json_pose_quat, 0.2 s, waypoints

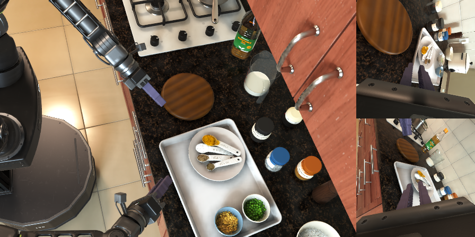R 559 -409 127, 63 65 -42, 58 -4 81, 16. L 593 -130 121, 59 -53 -61, 16 -66 73, 17. Camera 435 -718 1242, 16 41 -90, 98 -19 9
{"right": {"position": [0.559, -0.409, 0.127], "rotation": [0.081, 0.488, 0.687, 0.532], "gripper": 0.016}, "left": {"position": [0.593, -0.130, 0.121], "rotation": [0.362, 0.875, 0.199, 0.254], "gripper": 0.017}}

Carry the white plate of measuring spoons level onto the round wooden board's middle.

{"right": {"position": [0.582, -0.412, 0.119], "rotation": [0.117, 0.445, 0.733, 0.501]}, "left": {"position": [0.604, -0.153, 0.114], "rotation": [0.344, 0.871, 0.251, 0.246]}}
